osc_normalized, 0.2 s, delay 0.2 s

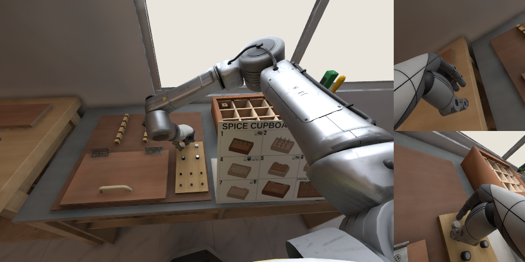R 567 -56 45, -1 0 -100, 60 -80 0, 12, tips 15 30 134, 17 71 135, 7 47 80, -11 44 71. L 567 531 222, 0 0 -100, -100 -8 0, 24, tips 15 -30 134, 26 -70 135, 6 -70 136, -11 -44 71. Base. Head -13 46. Camera 134 -15 584, 67 -16 -72, -23 -97 0

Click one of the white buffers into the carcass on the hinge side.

[0.000, 0.000, 0.000, 0.000, 0.000, 0.000, 0.92, 0.003, 0.019, 0.000, 0.001, -0.022, 0.000, 0.000, 0.000, 0.000, 0.000, 0.000, 0.000, 0.000, 0.000, 0.000, 0.000, 0.000, 0.000, 0.53, 0.000, 0.000, 0.000, 0.000, 0.000, 0.000, 0.000, 0.000, 0.000, 0.000, 0.000, 0.000, 0.000, 0.000, 0.000, 0.000, 0.000]
